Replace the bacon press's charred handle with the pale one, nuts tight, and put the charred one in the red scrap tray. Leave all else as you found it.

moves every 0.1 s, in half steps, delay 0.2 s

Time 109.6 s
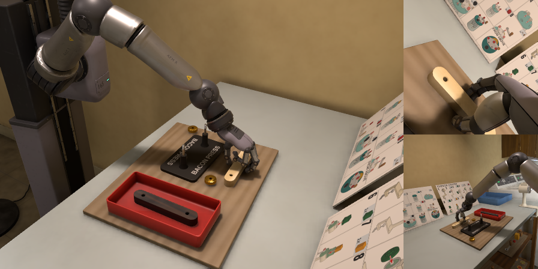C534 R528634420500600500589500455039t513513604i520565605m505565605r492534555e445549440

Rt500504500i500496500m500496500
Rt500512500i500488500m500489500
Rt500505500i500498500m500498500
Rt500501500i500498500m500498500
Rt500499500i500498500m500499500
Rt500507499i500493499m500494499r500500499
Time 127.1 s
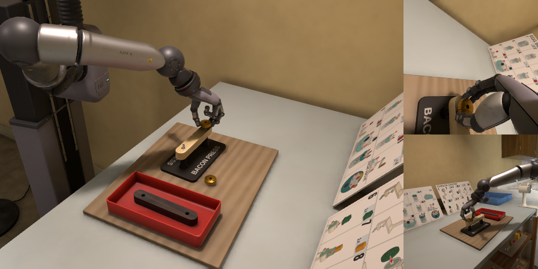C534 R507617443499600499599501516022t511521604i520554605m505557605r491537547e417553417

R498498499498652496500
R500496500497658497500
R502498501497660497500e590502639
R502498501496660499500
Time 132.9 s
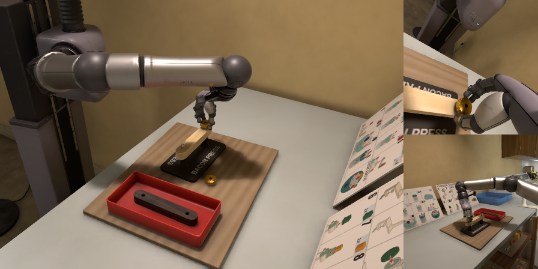C534 R507617443500600500454500589027t512519604i520559605m505559605r491534555e448574421

R499498502500532500500t501507499i499497499m500497499r500500498
R498498499500568500500t502512497i499495498m500494497
R497498500500606500500m500494498r500500497
R496498502500634500500i499493499m500493498e392486439
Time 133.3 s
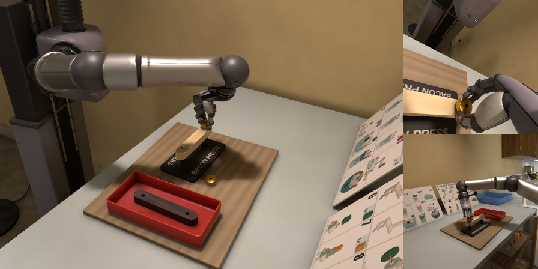C534 R507617442500600500460500592024t512520604i520557605m505557605r491534555e446573419

R496498502501650498500r500500498
R497498503501656498500r500500498
R497498503501656498500i499493498m500492497r500500498
R498498506503650497500e413446498
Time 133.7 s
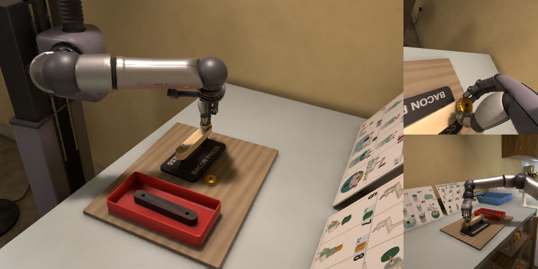C534 R507617442499600498519502598022t512522604i520557605m505558605r491534552e432571412

R499498507503644497500r500501498
R499498507501640496500e464378572
R499498507501638496500
R498496506500638497500t502511498m500493498r500501498
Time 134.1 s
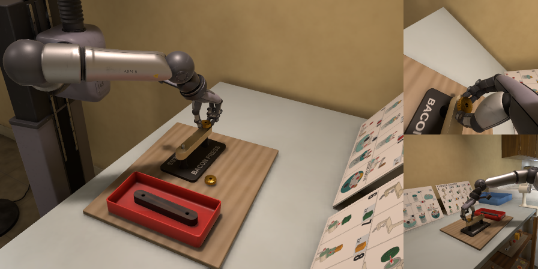C534 R507617443498600499584502554022t512522604i520557605m505557605r491534550e418564410

R497496503500642497500e538352702
R499496502500648497500t505512498i499495499
R500496500497652497500e570430701
R502496501495656496500
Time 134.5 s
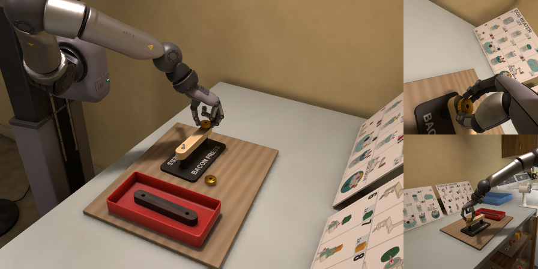C534 R507617443498600500599502485022t510522604i520555605m505558605r491536548e419541430

R502498501495658496500e587500640
R503498503497658497500
R503498503497658497500
R503498503497658500500e600556562
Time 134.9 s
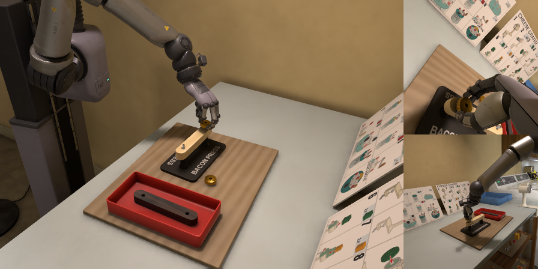C534 R507617443499600501558501419022t513522604i520556605m505557605r491536547e430532458

R502498504497658500500
R502498504499656502500
R500498503500656500500e589580493
R499498502499638502500
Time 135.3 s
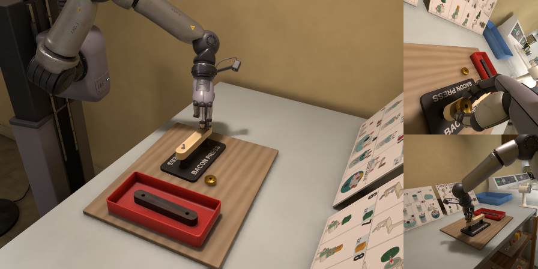C534 R508617442500600500479500402022t512521605i520556605m505556605r491536547e445539469

R499498502499598502500
hold
hold
hold
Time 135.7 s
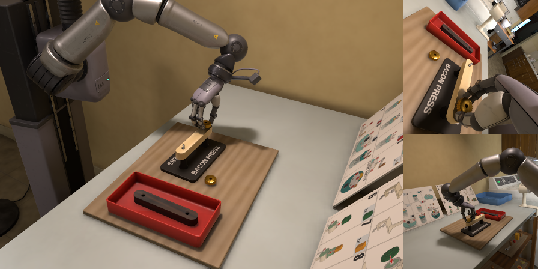C534 R508617442500600500419500442022t512521605i520556605m505557605r491536547e456550468

hold
hold
R500498503500496500500t502507498i500497499m500496499
R500498503500486500500t500501500i500499500m500499500
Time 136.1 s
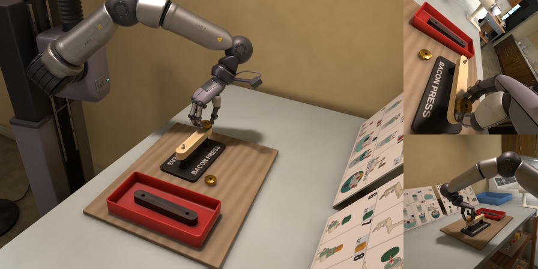C534 R507617442500600500413500450022t512521605i520556605m505557605r491536547e457551467

R500498503500450500500t500499500i500501500m500501500
R502498504500410500500t500497500i500502500m500502500e458454517
R502498504500378500500t500496500i500503500m500504500
R499498504500362500500t500495500i500505500m500505500r500499501
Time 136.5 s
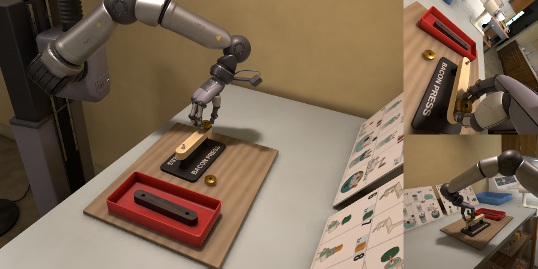C534 R508617442500600500420500440025t512520605i520557606m505558606r491536547e457550468

R498496506500356500500t500497500m500504499r500499504e414430494
R496498505499354502500m500501500r500498505
R498498506499354502500r500499505e409444456
R498498506500352500500r500499504
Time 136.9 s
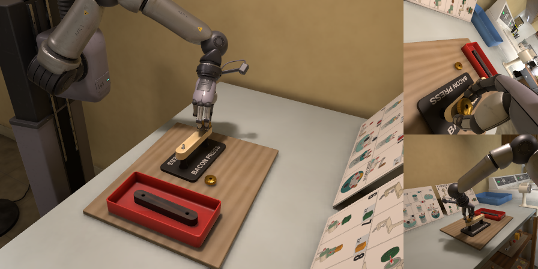C534 R508617442500600500478500402034t512516605i520562606m505563605r491535550e446541470

R498498506500352500500r500500503
R495500506502352501500e415484393
R495500506500354500500e420506361
R496500505500354500500e424538325
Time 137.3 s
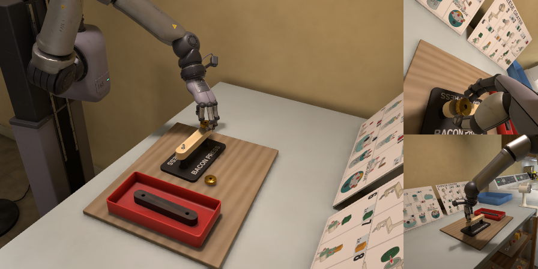C534 R508617442500600500553500415035t512516605i520563606m505563606r491534555e433533462

R497500503501358498500
R499498502501362498500
R500498500500364497500e459656308
R500498497500366497500
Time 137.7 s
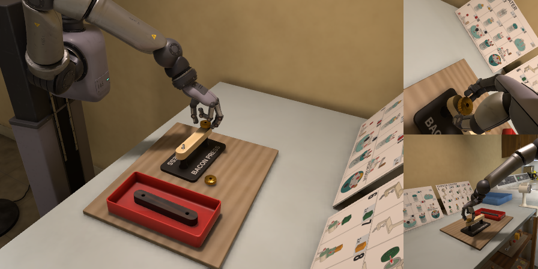C534 R507617443499600500597501476035t512516605i520563606m505563606r491534555e421536439

R499498494500364497500
R499498492501360498500
R498498493501356498500
R500498497501352498500
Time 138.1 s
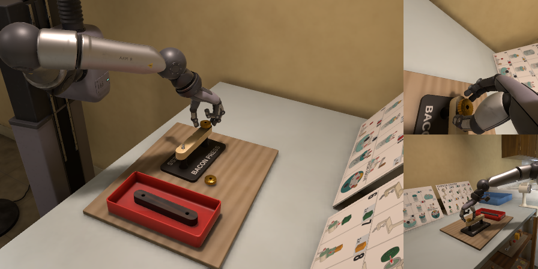C534 R507617443499600499590502544035t512516605i520563606m505563606r491534555e417558413

R500496500503352497500
R500496503504350498500
R502498504504352498500e614528550
R501498506503352500500
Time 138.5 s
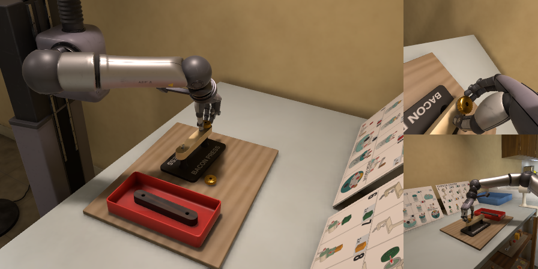C534 R507617442499600498535502594035t512516605i520563606m505563606r491534555e427569410

R501498506503378500500
R498498506502420501500
hold
R496498502
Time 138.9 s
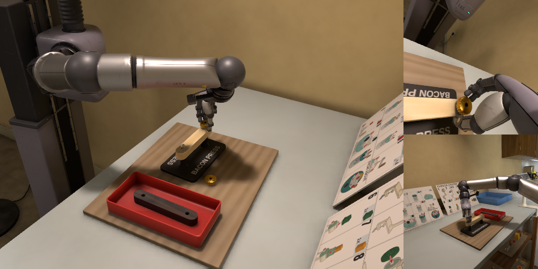C534 R507617442500600500463500593035t512516605i520563606m505563606r491534555e444573418

hold
hold
Rt500501500i500499500m500498500
R499498502500502500500t500505500i500494500m500494500
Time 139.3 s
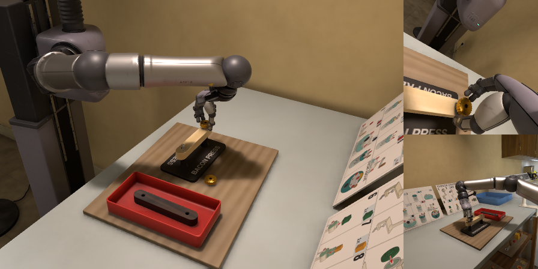C534 R507617442500600500453500588035t512516605i520563606m505563606r491534555e448574421

R499498502500504500500
R499498502500506500500t500505500i500494500m500494500
R499498502498508499500t500505500i500496500m500498499
R499498502498516499500t501503500i500498500m500497499
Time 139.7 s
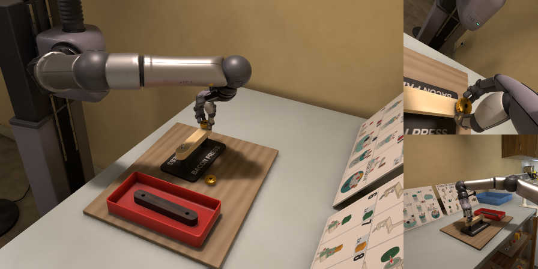C534 R507617442500600500454500589026t512519605i520558606m505558606r491534555e448574421

R499500502498532499500t501507498i499496499m500495498r500500499
R497500500500568500500t501512497i499494498m500493497r500500497
R497500500500606500500t502512497m500492497
R497498500500634500500i499494498e392488439
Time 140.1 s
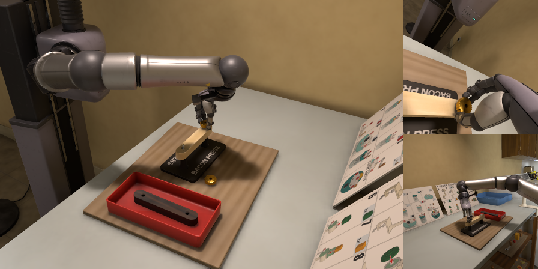C534 R507617442500600499463501593023t512521605i520556606m505557606r491534554e446573420

R499498502501650498500r500500498
R497498503501656498500r500500498
R497498503503656497500r500500498
R498498506503650497500e410446498
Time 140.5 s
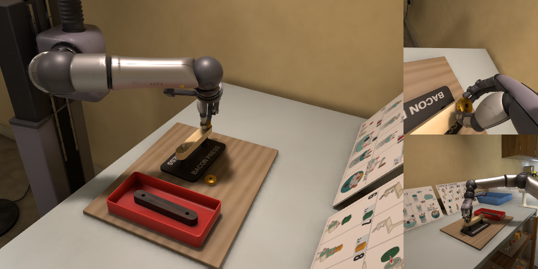C534 R507617442499600498529502596022t512522604i520556605m506557605r491534551e433571412

R499498507503644497500r500501498
R499498507503640497500e466376573
R499498507501638496500
R499498504501638496500r500501498e516332672
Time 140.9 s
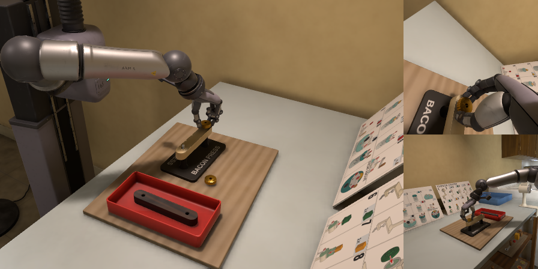C534 R507617443498600499589502546022t512522604i520556605m506557605r491534549e418564410

R499496502500642497500
R500496500500648497500e557390716
R500496500497654497500
R500496500497656497500t505511497r500501500e579472674
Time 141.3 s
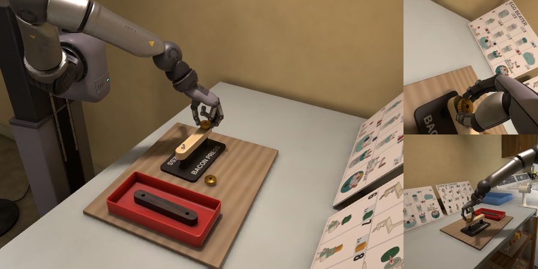C534 R507617443498600501597502476022t510522604i520555605m506558605r491536547e419540431

R500496500495658496500
R502498501497658497500e591526606
R500498503496658499500
R502498504497656500500
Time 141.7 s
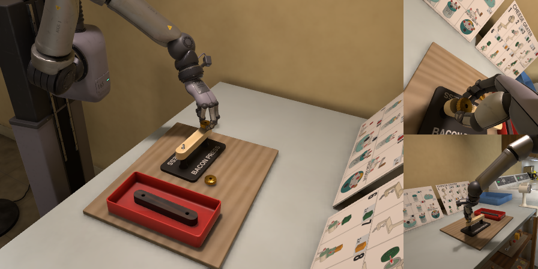C534 R508617443500600501549501413022t513521604i520556605m506557605r491536547e430532459

R502498504499656502500e597566534
R500498503500656500500
R499498502500656500500
R499498502500638500500
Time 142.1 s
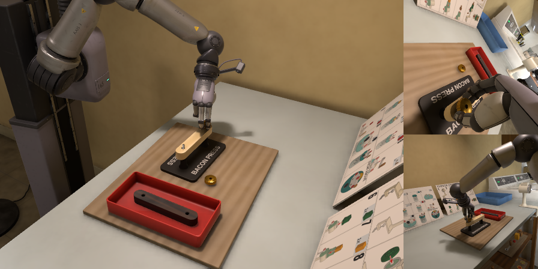C534 R508617442500600500469500405022t513521604i520555605m506556605r491537547e445539470

R499498502499596502500e548552477
hold
R500496503
Rt501512497m499493498
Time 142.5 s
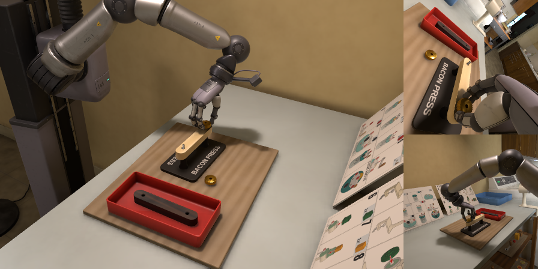C534 R508618442500600500416500446022t513521604i520555605m506557605r491537547e456550469

hold
hold
R500498503500496500500t501507498i500497499m500496498
R500498503501486498500t500501500i500499500m500499500
R499498504501450498500t500499500i500501500m500501500
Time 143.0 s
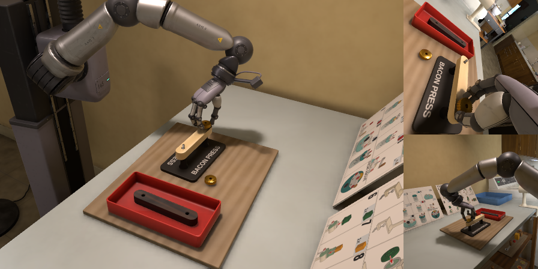C534 R508617442500600500413500450022t513522604i520556605m505557606r491537547e458551467

R501496506500410500500t500497500i500502500m500502500
R501498506500378500500t500496500i500503500m500503500e435436522
R499498504500362500500t500496500i500504500m500504500
R496498505500356500500e413430493
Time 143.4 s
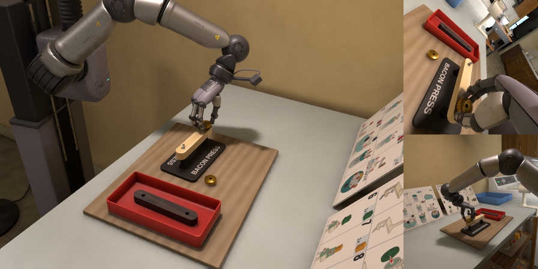C534 R508617442500600500424501435026t513520604i520558605m505559606r491537547e455548469

R496498505498354499500r500499503
R496498505498354499500i500501500m501501499r500499504e408444460
R498498506500354500500i500501500r500499504
R498498506500354500500r500499504e414468416
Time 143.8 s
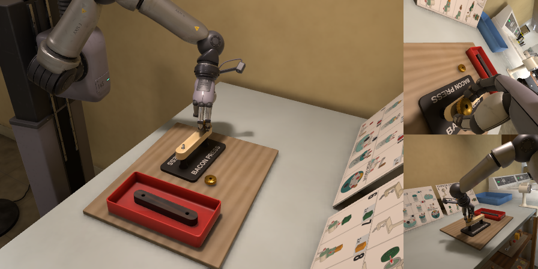C534 R508617442500600500488500401033t513516604i520562605m505563606r491536548e443538469

R498500506500354500500r500499504
R496500505500354500500r500499504
R496500505500354500500e424536325
R496500505500356500500
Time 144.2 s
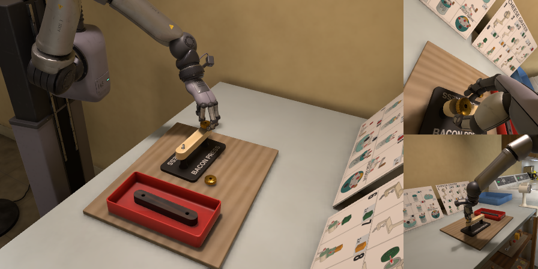C534 R508617443500600500560500420034t513516604i520562605m506563605r491535553e430532459

R500498503500360497500
R500498500500364497500e457658301
R501498496500366497500
R498498493500364497500
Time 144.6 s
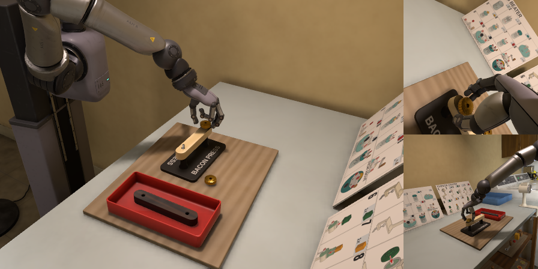C534 R507617444499600500599502484034t513516604i520562605m506563605r491534556e419540431

R496498492500360497500
R497498495501356498500
R500498497503354497500
R501496498504352498500
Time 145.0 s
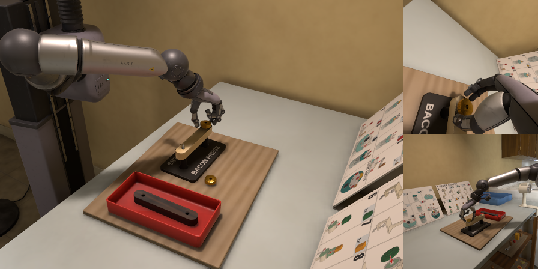C534 R507618443499600499585502552034t513516604i520562605m506563605r491534556e418563410

R502496501504350498500
R502498504503350500500
R501498506501352498500e617524563
R499498507503378500500
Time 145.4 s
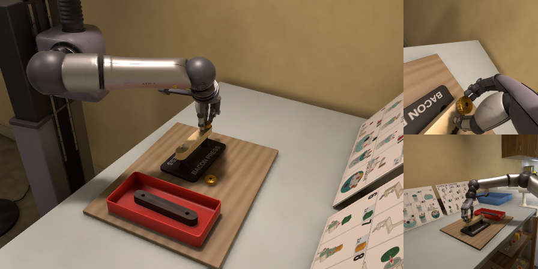C534 R507617442499600499525501597034t513516604i520562605m506563605r491534556e431571411

R498498506503422500500
hold
R496498502500486500500
hold
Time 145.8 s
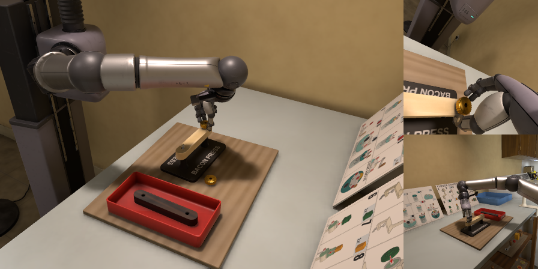C534 R507617443500600500459500591034t513516604i520562605m506563605r491534556e446574420

hold
R500498503i500499500
Rt500504500i500495500m500495500
R499498502498504499500
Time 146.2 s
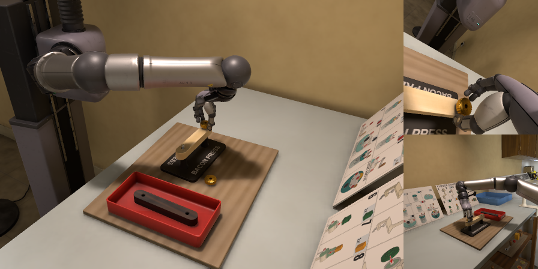C534 R507617443500600500454500589034t513516604i520562605m506563605r491534556e448574420

R499498502500506500500t500504500i500495500m500495500
R499498502500508500500t500503500i500496500m500495500
R499498502500516500500t500499500i500499500m500498500
R499498502500532500500t500504499i499498499r500500499
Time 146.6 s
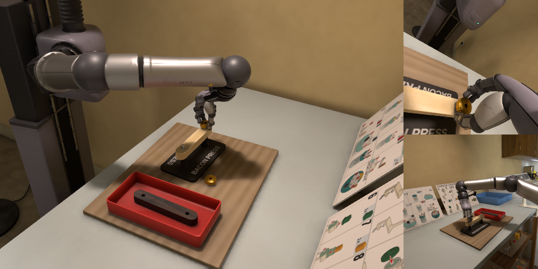C534 R507617442500600500455500589026t513519604i520558605m506559605r491534556e447574420

R497498500498568499500t501509498i499496499m499497499r500500497
R497500500498606499500t501513497i499494498m499495498
R497498500500634500500t502511498
R497498503500650500500t502511498i499493499m500493498r500500498
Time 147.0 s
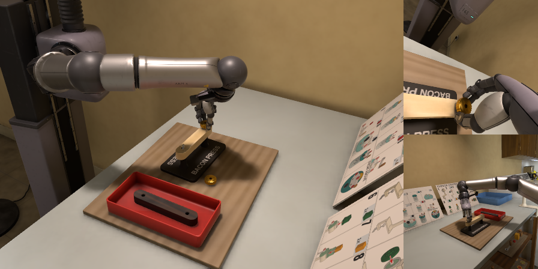C534 R507617442500600500468500595024t512521604i520557605m505558605r491534554e444573418

R497498503503654500500r500500498e384478458
R498498506501656498500r500500498
R498498506503650497500i499492498r500500498
R499500507503644497500
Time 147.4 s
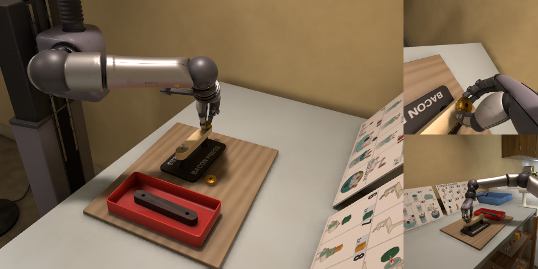C534 R507617442499600498539502592022t512523604i520557606m505558605r491534552e428569410

R499500507503640497500r500501498
R499500507501636496500
R499498504500638497500
R500498503500642497500t504512497r500501498
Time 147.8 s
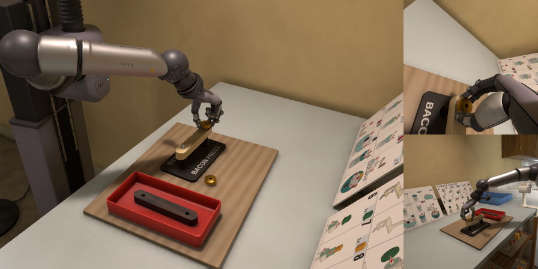C534 R507617443499600499593502538022t511522604i520556605m505557605r491534549e417559412

R500498500500648497500
R501496498497654497500
R501498498497656497500
R500498500496658499500e585504645
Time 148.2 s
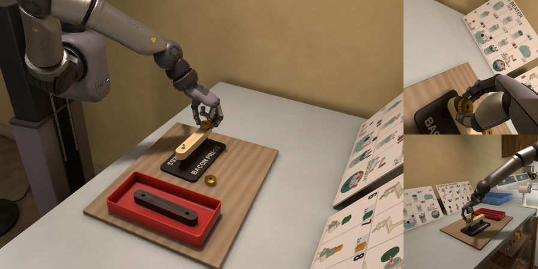C534 R507618443499600501594502467022t511522604i520554605m505558605r491536547e422536439

R500498500496658499500t503509498i499495499
R500498503496656499500t502510497e594544578
R500498503498656499500t501511497
R500498503498656499500t501512497
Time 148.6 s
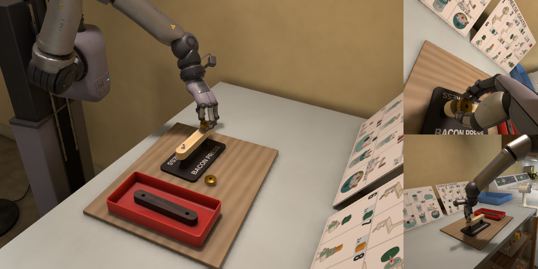C534 R508618443500600501539501408022t513522604i520555605m505557605r491536547e434533464

R500498503500656500500
R499498502500654500500e587580489
R499498502500636500500
R497498503499594502500
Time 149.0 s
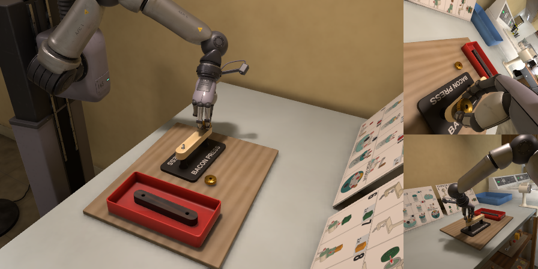C534 R508618442501600500458500409022t513521604i520555605m505557605r491536547e448542471

R497498503499552502500
hold
R499498502
hold
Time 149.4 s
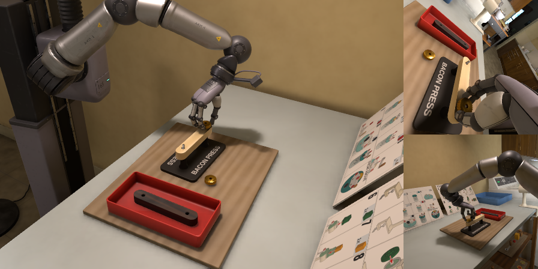C534 R508618442500600500415500448022t513522604i521555606m505558606r491536547e457551469

hold
R499498502501496498500t500506499i499496499m500495499
R499498502501484498500t500501500i500499500m500499500
R499498504501450498500t500499500i500501500m500501500
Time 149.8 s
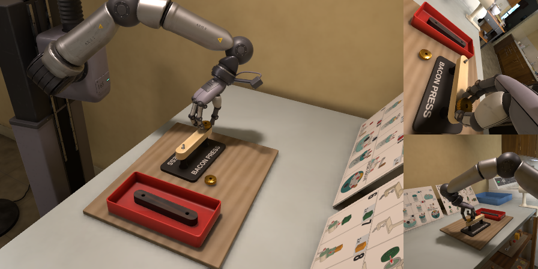C534 R508618442500600499413500451022t514522604i521556606m505558606r491536547e458552468

R501498506500410500500t500498500i500503500m500503500e457452521
R501498506500378500500t500497500i500504500m500504500
R499498504499362502500t500495500i500507500m500505500r500499501
R497498503499356502500t499496500i500505500m500503500r500499504e414430497
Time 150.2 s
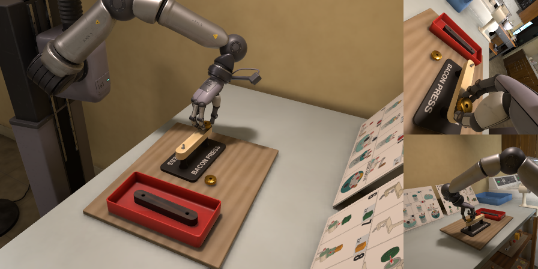C534 R508618442501600500430501429027t514520604i521558606m505560606r491536547e455549470

R496498505499354502500m500501499r500499505
R498498506500352500500i499500499r500499505e406442456
R498498506500352500500r500499504
R498498506500352500500r500499503
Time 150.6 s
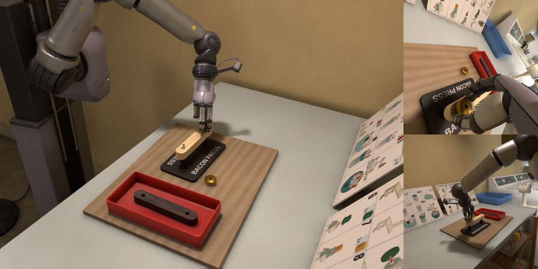C534 R508618442500600500497500400035t513516604i521564606m505563605r492535551e443538471

R496498507500354500500r500500502e416480391
R496500505500354500500
R496500505501354498500r500500501
R497500503501356498500
